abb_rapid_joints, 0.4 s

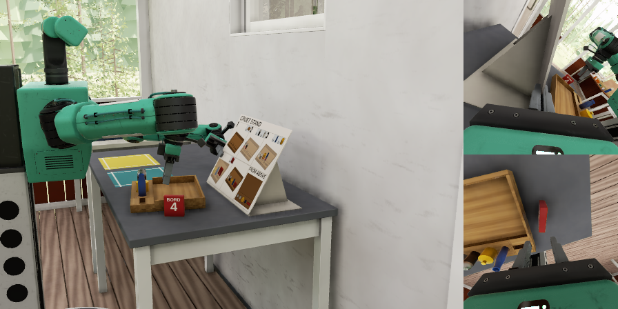R joints 102 47 -104 131 106 -82 87, 374 -167 126, -23 2 -97, -11 -99 1, 41. L joints 58 43 -60 76 140 -69 -52, 656 161 117, -8 -96 -27, -86 -7 50, 3. Torso joints 572. Base. Camera 155 -1697 546, 27 94 -22, 96 -28 -1
T_ROB_R: MoveAbsJ [102.1,47.2,-104.1,130.7,106.2,-81.8,86.8], vmax, fine, tool0;
T_ROB_R: g_MoveTo 41.1;
T_ROB_L: MoveAbsJ [57.9,43.2,-60.3,76.2,139.5,-68.9,-52.2], vmax, fine, tool0;
T_ROB_L: g_MoveTo 2.9;
Set_torso [572.0];
Set_base [0.0,0.0,0.0];

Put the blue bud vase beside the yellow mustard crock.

T_ROB_R: MoveAbsJ [100.2,50.3,-105.8,129.5,102.1,-78.8,94.2], vmax, fine, tool0;
T_ROB_L: MoveAbsJ [57.3,42.9,-59.8,75.8,140.5,-69.1,-53.1], vmax, fine, tool0;
T_ROB_L: g_MoveTo 0.0;
Set_base [0.1,-0.1,0.0];
